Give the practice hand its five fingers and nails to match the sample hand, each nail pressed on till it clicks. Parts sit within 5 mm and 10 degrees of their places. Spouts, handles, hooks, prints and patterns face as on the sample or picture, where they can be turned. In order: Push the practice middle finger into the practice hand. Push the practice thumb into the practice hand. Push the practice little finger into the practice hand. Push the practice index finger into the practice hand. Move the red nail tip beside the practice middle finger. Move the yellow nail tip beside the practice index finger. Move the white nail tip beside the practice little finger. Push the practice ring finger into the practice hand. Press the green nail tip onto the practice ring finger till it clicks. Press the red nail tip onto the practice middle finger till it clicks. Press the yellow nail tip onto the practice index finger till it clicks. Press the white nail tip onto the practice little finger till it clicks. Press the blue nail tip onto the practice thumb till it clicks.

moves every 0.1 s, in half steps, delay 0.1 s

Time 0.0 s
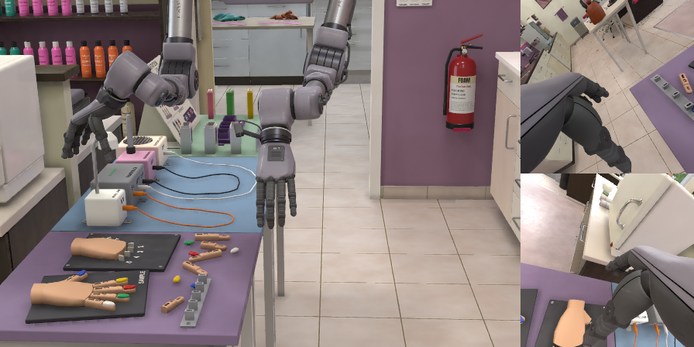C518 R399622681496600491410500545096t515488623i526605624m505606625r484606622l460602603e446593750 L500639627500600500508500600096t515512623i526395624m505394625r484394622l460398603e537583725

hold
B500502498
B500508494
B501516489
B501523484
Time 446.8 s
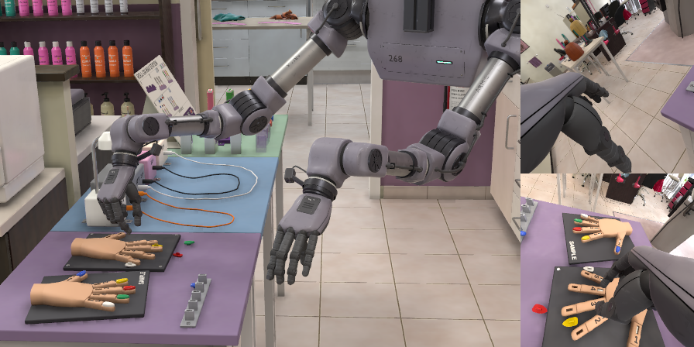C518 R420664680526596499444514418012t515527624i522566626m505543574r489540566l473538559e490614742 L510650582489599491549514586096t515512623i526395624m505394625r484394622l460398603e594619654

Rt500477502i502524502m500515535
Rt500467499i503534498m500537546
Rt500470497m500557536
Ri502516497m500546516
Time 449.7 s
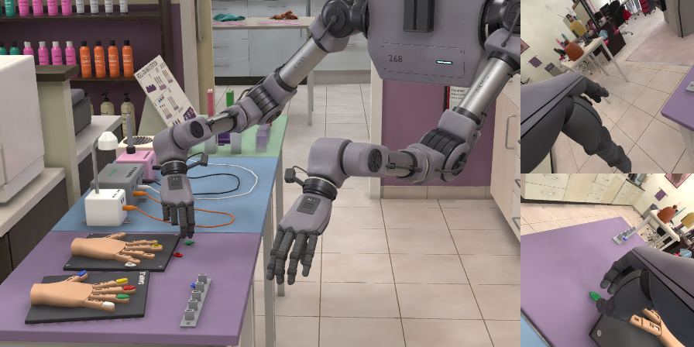C518 R451675696501600498520497402019t515530624i522565626m505564625r489540566l473538559e500616776 L510650582489599491549514586096t515512623i526395624m505394625r484394622l460398603e594619654

R502508499
R506518500500502500500
R508522499
R504522501500502500500
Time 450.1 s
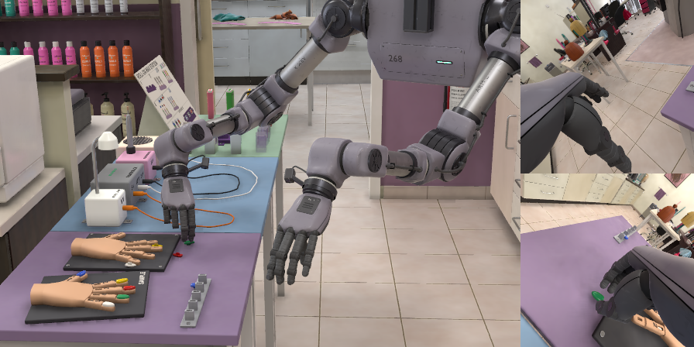C518 R452678696501600498519497402020t515529624i522565626m505565625r489540567l473538560e502617775 L510650582489599491549514586096t515512623i526395624m505394625r484394622l460398603e594619654

R502514499
hold
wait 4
Rt500503500i500495500m500496500
Rt500505500i499494500m500495500
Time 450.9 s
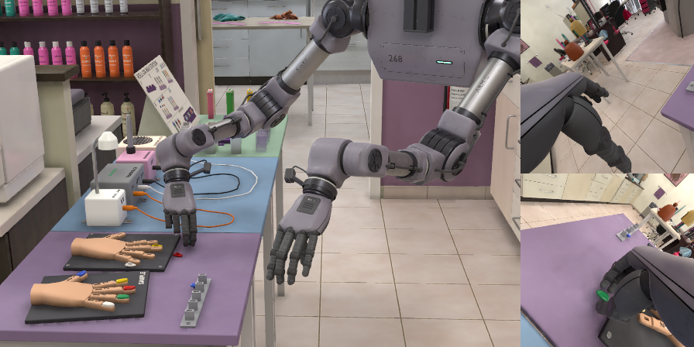C518 R452680695501600497518497402020t515529624i522564626m505565625r489540567l473538560e502618775 L510650582489599491549514586096t515512623i526395624m505394625r484394622l460398603e594619654

Ri499493499m500495499
Rt500504500i500495499m500494499
Rt500504500i500497500m500495500
Rt501500500i500500501m500499500
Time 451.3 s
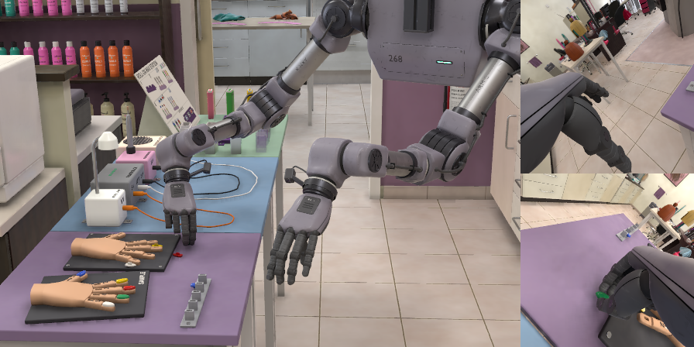C518 R452680695501600497518497402008t515534624i521557625m505558625r489540567l473538560e502618775 L510650582489599491549514586096t515512623i526395624m505394625r484394622l460398603e594619654

Rt501504498i500499499r500500499l500500499
Rt501507498i500497499m500499499r500500497l500500497
Rt500506498
Ri500497499m500498499r500500497l500500497
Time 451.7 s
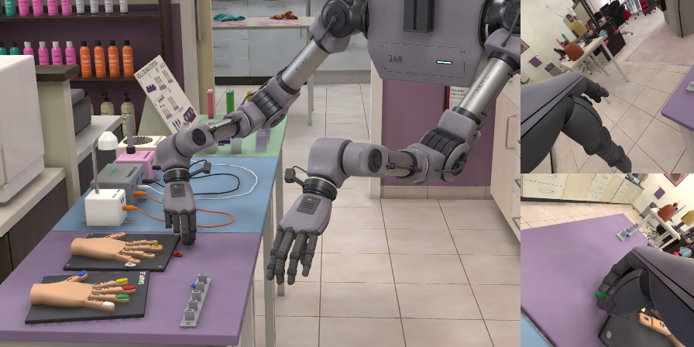C518 R452680696501600497518497402003t516538623i521555625m505557625r489541565l473538558e502618775 L510650582489599491549514586096t515512623i526395624m505394625r484394622l460398603e594619654

Ri500497499m500498499r500500497l500500498
Rt499500500i500499499r500500497l500500498
Ri500499500m500499500r500500497l500501498
Rt500501500r500500499l500500499
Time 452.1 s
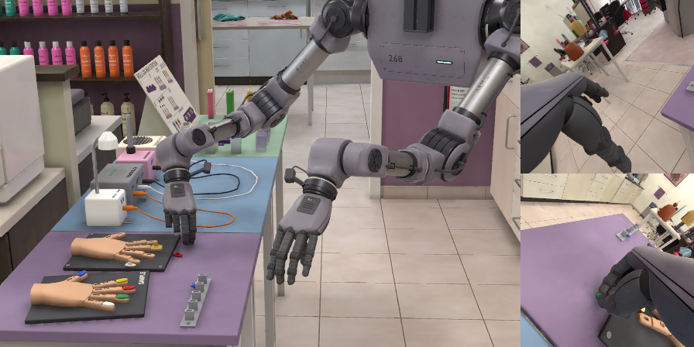C518 R452680695501600497518497402002t515538623i521554624m505556624r489541561l473538555e502618775 L510650582489599491549514586096t515512623i526395624m505394625r484394622l460398603e594619654

Rt500501500i500499500m500501500r500500502l500500501
Rt501500500i500501500
Rt500499500m500501500
Ri500502500m500502500
Rt500498500i500502500
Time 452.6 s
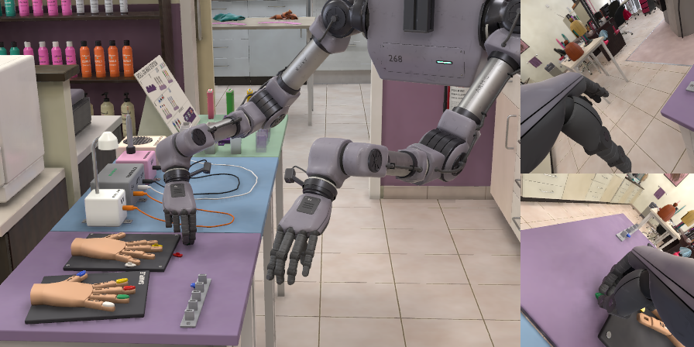C518 R452680696501600497518497402004t515537623i521556625m505558624r489541562l473538556e502618775 L510650582489599491549514586096t515512623i526395624m505394625r484394622l460398603e594619654

Rt500494500i501506500m500506500
Rt500488500i501510500m500508500r500500502l500500502
Rt500491501m500507501r500500503l500499503
Rt500495501i501506501
Rm500502501l500500502
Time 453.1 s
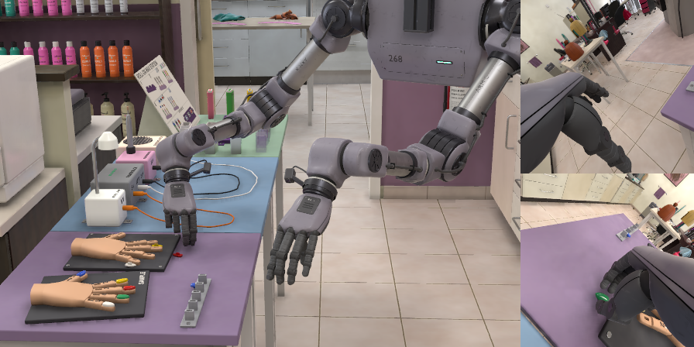C518 R452680696501600497518497402023t515527624i522566625m505566625r489540565l473537558e502618775 L510650582489599491549514586096t515512623i526395624m505394625r484394622l460398603e594619654

Ri500501500
Rr500499501
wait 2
R498490501
R496480501
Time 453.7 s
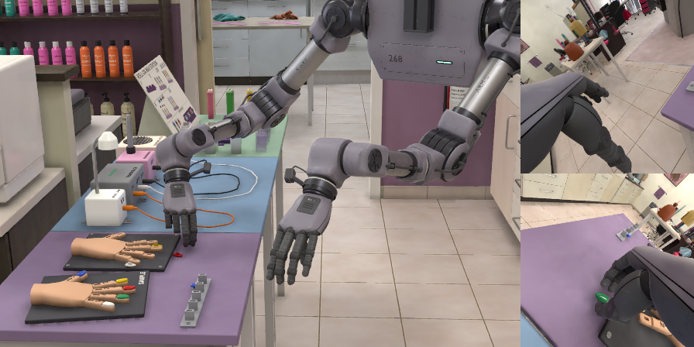C518 R452679695501600497518497402025t515527624i522567625m505567625r489540566l473538559e502618775 L510650582489599491549514586096t515512623i526395624m505394625r484394622l460398603e594619654

R494474506
R491474511
R492484509
hold
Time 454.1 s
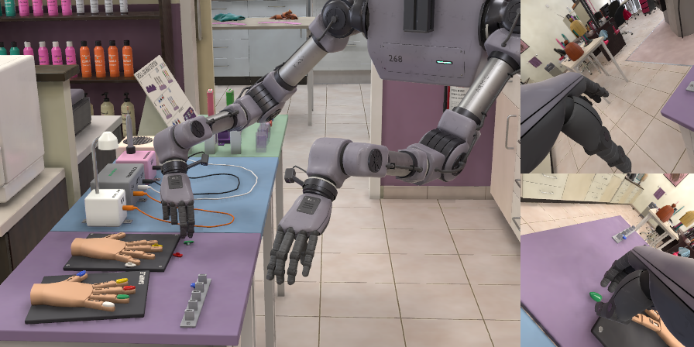C518 R450674697501600498518497402025t515527624i522567625m505567625r489540566l473538559e499614778 L510650582489599491549514586096t515512623i526395624m505394625r484394622l460398603e594619654

hold
hold
R500486500
R500476500
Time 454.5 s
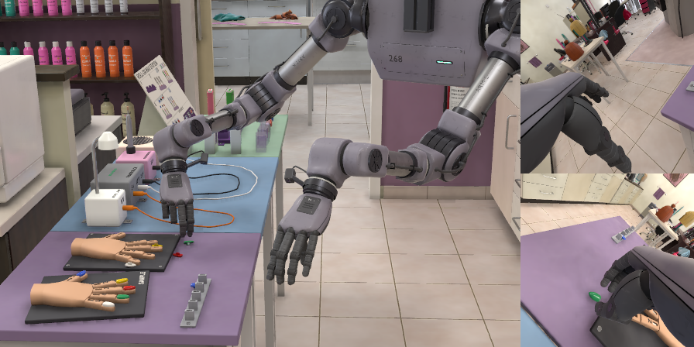C518 R451673697501600497518497402025t515527624i522567625m505567625r489540566l473538559e499614779 L510650582489599491549514586096t515512623i526395624m505394625r484394622l460398603e594619654

R498482501
hold
hold
hold
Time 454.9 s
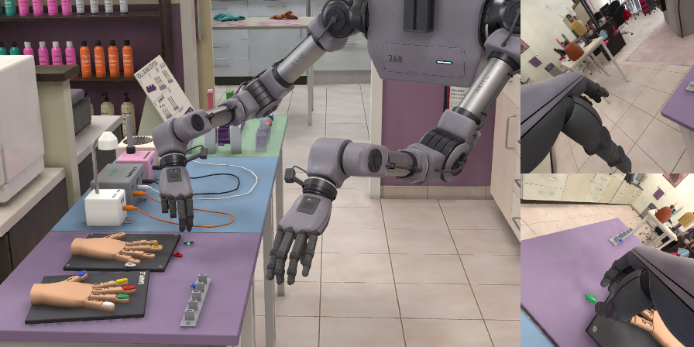C518 R450671697501600497518497402025t515527624i522567625m505567625r489540566l473538559e498612780 L510650582489599491549514586096t515512623i526395624m505394625r484394622l460398603e594619654

hold
Rt500496501i501506502m500497498
Rt500484502i502518503m500484486
Rt500471501i503529501m500477468
Rt500468498i503529497m500482457
Rt500476497i502519497m500494466
